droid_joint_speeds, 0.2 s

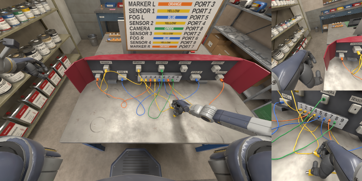R joints 80 83 -134 102 -133 8 -121, 419 -269 807, 0 38 -93, 100 4 1, 14, tips 18 26 106, 18 66 105, 6 43 74, -10 40 66, -22 39 59. L joints 84 73 -53 97 -109 85 -142, 472 447 1104, 19 -33 -93, -87 -50 0, 15, tips 18 -26 106, 17 -69 107, 6 -44 74, -10 -41 66, -22 -40 59. Torso joints 582. Base. Head 0 52. Camera 106 1 1436, 62 0 -79, 0 -100 0

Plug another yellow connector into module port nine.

[0.02, 0.00, 0.00, 0.02, -0.01, 0.01, 0.00, 0.85, 0.000, 0.000, 0.000, -0.006, 0.005, 0.011, 0.000, 0.000, 0.000, 0.000, 0.000, 0.000, 0.000, 0.000, 0.000, 0.00, 0.00, 0.00, 0.00, 0.00, 0.00, 0.00, 0.84, 0.000, 0.000, 0.000, 0.000, 0.000, 0.000, 0.000, 0.000, 0.000, 0.000, 0.000, 0.000, 0.000, 0.000, 0.000, -0.001, 0.000, 0.000, 0.00, 0.00, 0.00]
